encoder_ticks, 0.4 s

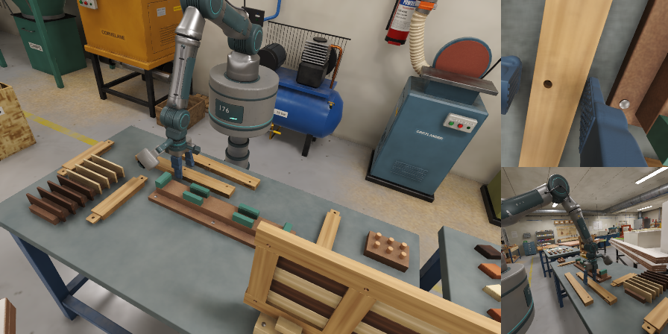R joints 1 57 102 1 21 91, 567 -8 785, 0 0 -100, 100 -4 0, 62. Torso joints 255. Base. Camera 1276 507 1535, -74 -24 -63, -39 92 10
2059,2695,3208,2057,2289,3078,62,255,0,0,2048

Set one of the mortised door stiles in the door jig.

2060,2707,3208,2057,2274,3077,62,255,0,0,2048
